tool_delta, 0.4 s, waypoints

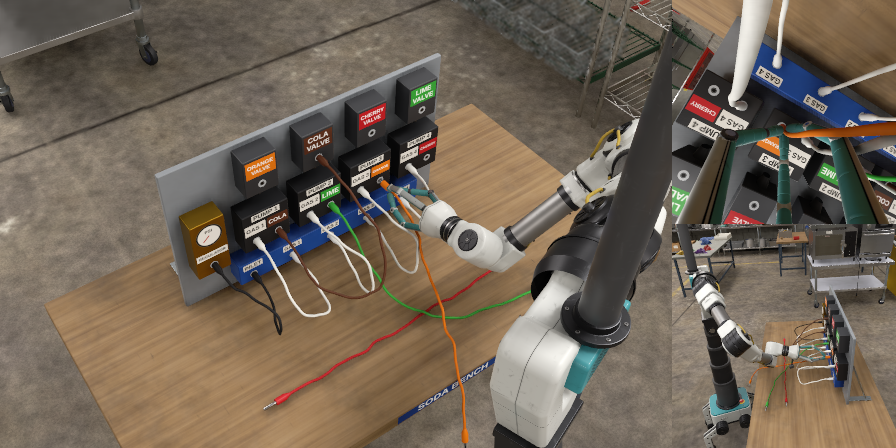R 118 1321 1349, -55 24 80, -82 0 -57, 3, tips 0 -7 199, 9 5 200, -6 3 200. Base. Camera 1492, -1 73 69, 100 1 0

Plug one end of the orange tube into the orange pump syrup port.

R495501518500500500497t500508497i489494496m510494496 B500500500
